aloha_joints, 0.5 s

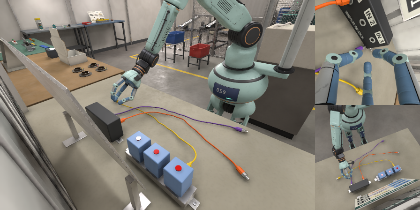R joints 33 43 104 -50 -39 87, 610 -272 73, 84 -1 -54, 26 -87 42, 24, tips 0 -20 147, 17 10 147, -17 10 146. Torso joints 292. Base. Camera 914 287 432, -59 -59 -55, -69 72 -4
[0.568, 0.751, 1.816, -0.870, -0.674, 1.526, 0.17, 0.000, -0.020, 0.147, 0.017, 0.010, 0.147, -0.017, 0.010, 0.146, 0.292, 0.000, 0.000, 0.000]

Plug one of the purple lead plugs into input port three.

[0.558, 0.741, 1.823, -0.853, -0.648, 1.527, 0.17, 0.000, -0.020, 0.147, 0.017, 0.010, 0.147, -0.018, 0.010, 0.146, 0.292, 0.000, 0.000, 0.000]
